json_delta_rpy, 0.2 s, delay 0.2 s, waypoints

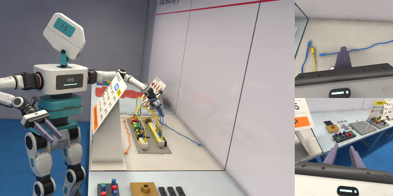R 576 -358 206, 85 23 -47, 26 -96 0, 44. L 409 719 73, 25 54 -80, 91 -41 1, 0. Base. Camera 1612 -978 752, -61 75 -25, 75 65 11

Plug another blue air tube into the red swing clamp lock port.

{"right": {"position": {"x": 0.5, "y": 0.7, "z": 0.0}, "rotation": {"roll": 0.0, "pitch": 0.2, "yaw": 0.4}, "grip": 0.35}, "left": {"position": {"x": -21.0, "y": 10.3, "z": 21.1}, "rotation": {"roll": -1.7, "pitch": 0.9, "yaw": 17.1}, "grip": 0.21}, "base": {"forward": -0.7, "left": 0.0, "turn_left": 0.0}}
